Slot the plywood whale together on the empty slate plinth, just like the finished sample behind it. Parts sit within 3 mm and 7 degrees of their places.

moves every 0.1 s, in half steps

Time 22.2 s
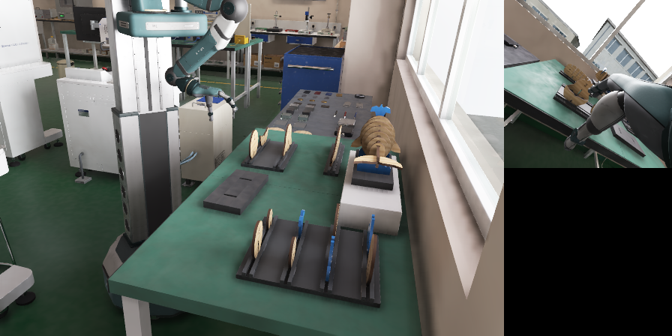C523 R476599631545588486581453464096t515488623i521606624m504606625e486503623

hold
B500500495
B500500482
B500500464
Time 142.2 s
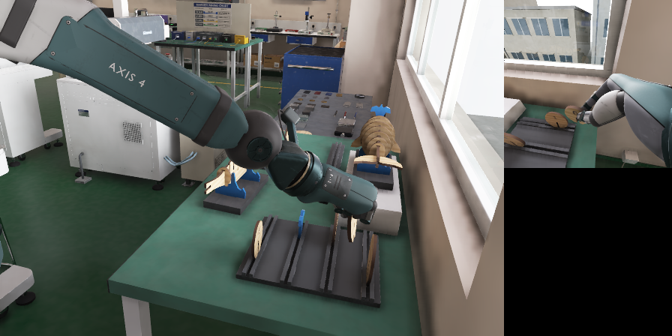C523 R542572390531576557588500453000t515535625i517550625m507544564e422496354

B500500469
R498500500500500500500
B498500496
R500498502 B495500499
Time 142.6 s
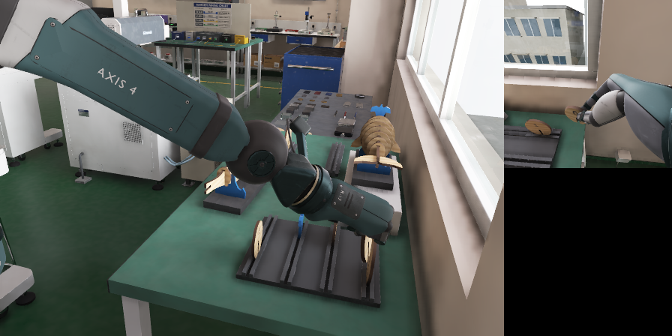C523 R544572379534576555585500448000t515535625i517550625m507544564e421496350

B490500497
B486500495
B483500493
B479500491
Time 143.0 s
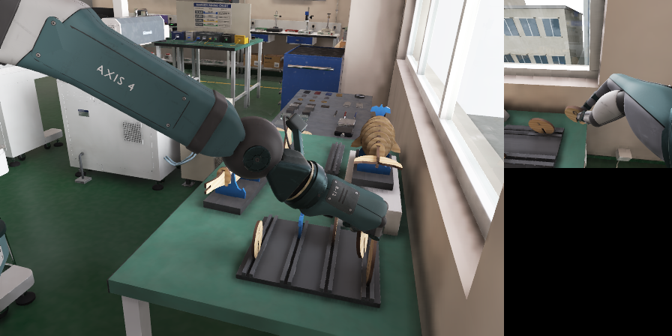C523 R543572382535576555585500447000t515535625i517550625m507544564e420496355

B475500490
B471500488
B468500487
B464501485
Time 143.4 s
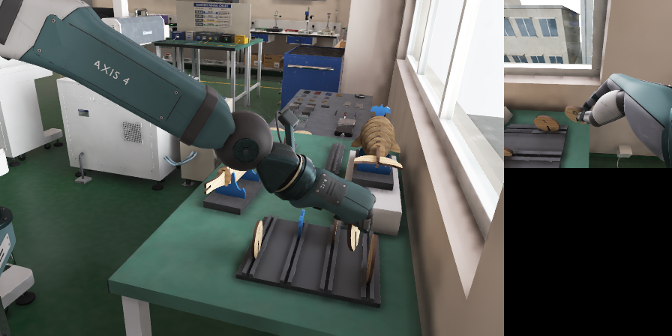C523 R540572387536576553583500444000t515535625i517550625m507544564e417496364

B461501483
B457501483
B454501483
B451501481
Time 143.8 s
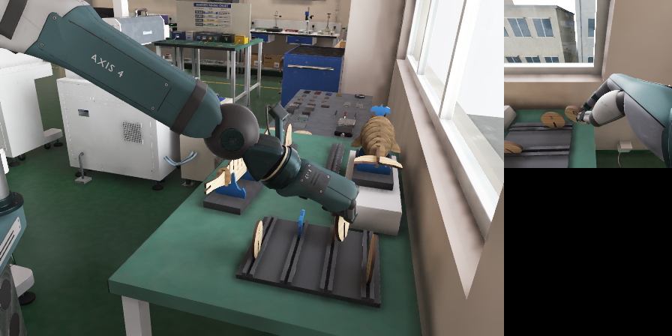C523 R537572393539576552580500440000t515535625i517550625m507544564e412496377

B448501480
B445501479
R500500500 B442501477
B439501475
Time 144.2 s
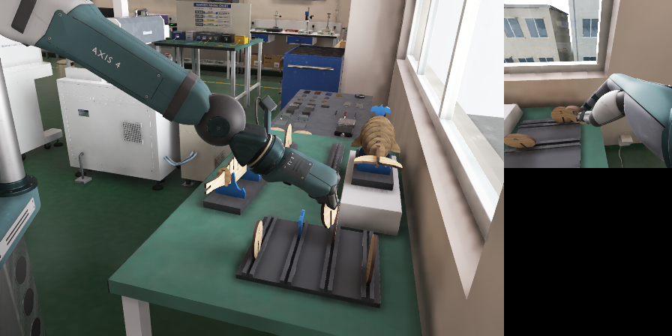C523 R533572403542576549577500436000t515535625i517550625m507544564e407496395

B436502474
B434502473
B433502474
B430502474
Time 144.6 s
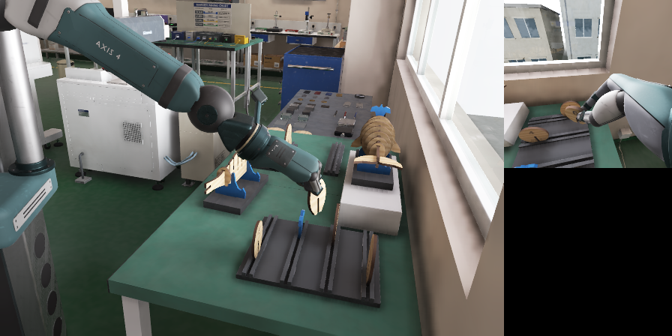C523 R529572415545576546571500430000t515535625i517550625m507544564e403496417

B428502472
B427502471
B425502470
B423502470
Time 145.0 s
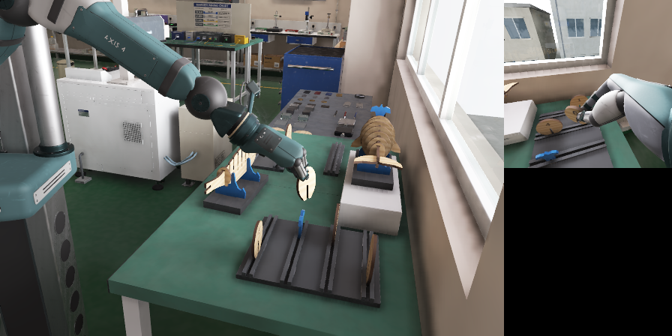C523 R526572431549576542565500424000t515535625i517550625m507544564e400496442

B422502469
B422502468
R498500498 B421503468
B420503468
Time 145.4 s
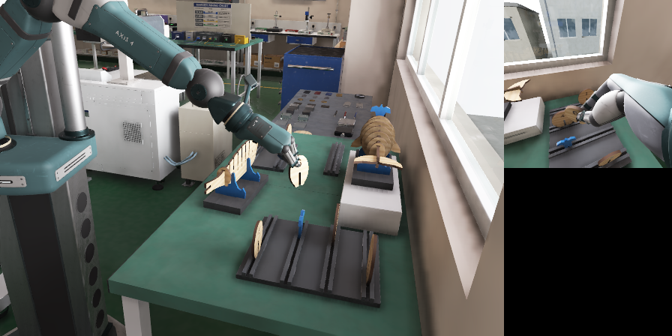C523 R523572446553576537557500418000t515535625i517550625m507544564e400496469

B420503469
B420502470
B419502469
B419503468
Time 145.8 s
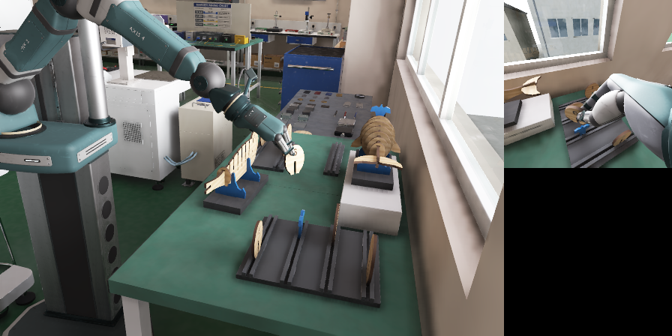C523 R523572463556576532550500413000t515535625i517550625m507544564e402496497

B419503467
B420503469
B421502470
B422502470
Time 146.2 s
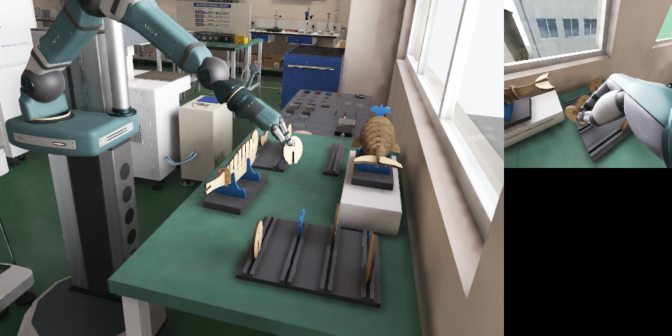C523 R523572479559576526541500409000t515535625i517550625m507544564e406496524

B423502470
B424503469
B425502470
B427502472
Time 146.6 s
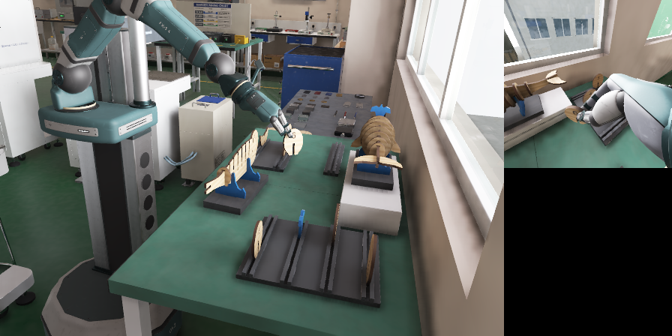C523 R525572494561576521533500406000t515535625i517550625m507544564e413496549

B429502473
B432502472
B434502474
B435502475
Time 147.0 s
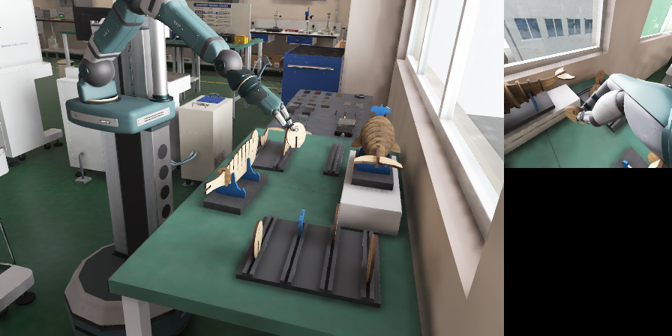C523 R529572508563576516525500403000t515535625i517551625m507544564e420496572

B437502476
B440502477
B443502478
B446502480
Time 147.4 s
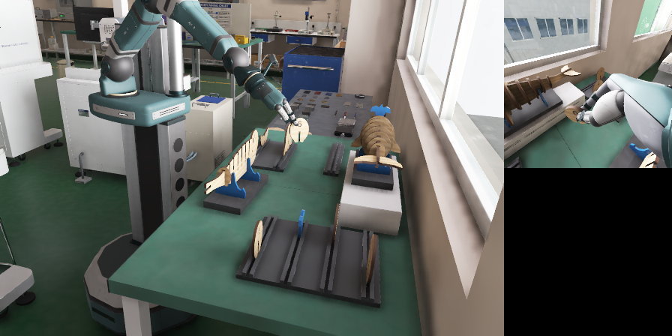C523 R532572519564576512518500402000t515535625i517551625m507544564e429496591

B450501482
R502500502 B452501483
B455501484
B458501485
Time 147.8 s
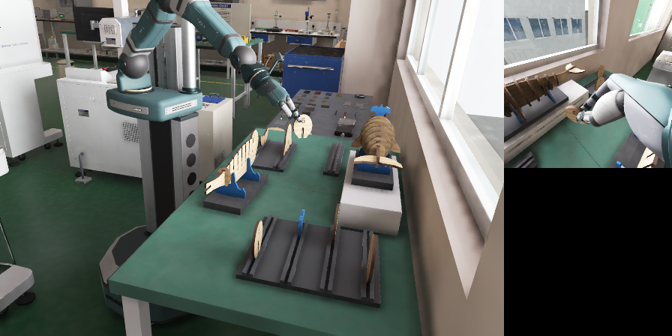C523 R536572529564576508513500401000t515535625i517551625m507544564e437496606

B462501488
B466501489
B470500490
B473500492
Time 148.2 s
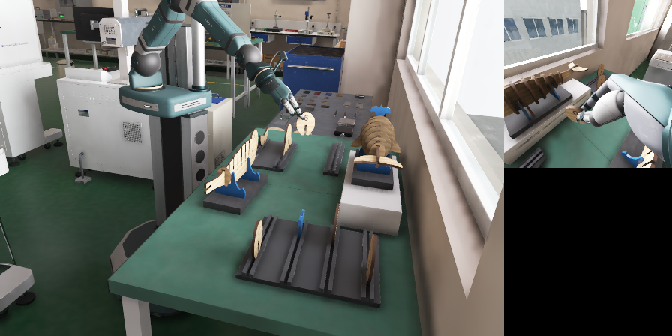C523 R539572535564576506509500400000t515535625i517551625m507544564e443496616

B476500493
B480500493
B484500494
B488500495
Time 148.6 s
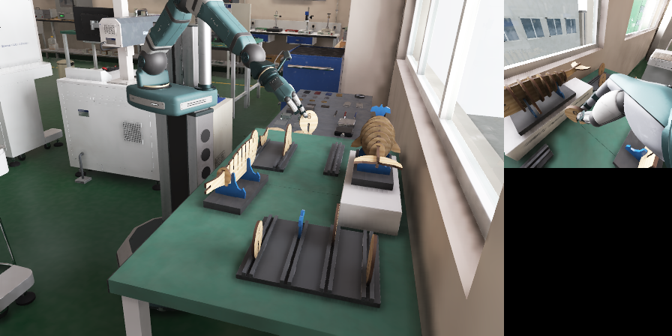C523 R541572540564576504507500400000t515535625i517551625m507544564e447496623

B492500496
hold
B499500504
B500500519
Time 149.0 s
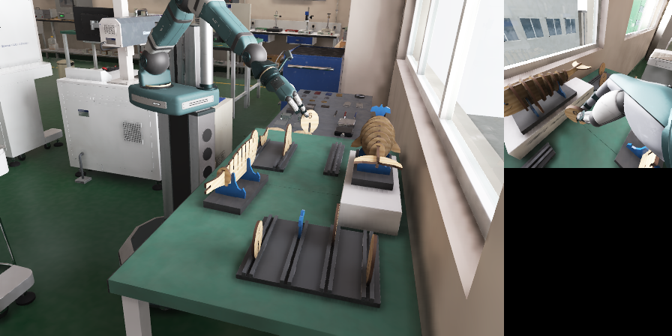C523 R542572541565576504507500400000t515535625i517551625m507544564e448496624

B500500536
R504498504 B500500545
B500500539
B500500522
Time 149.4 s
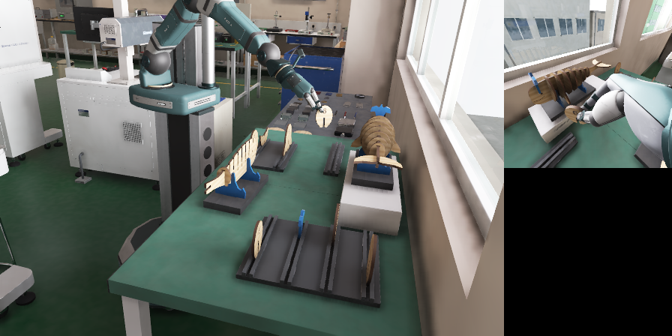C523 R557572557564576511518500402000t515535625i517551625m507544564e454496629

R496500498t502511497i500495499
R496500496
hold
hold
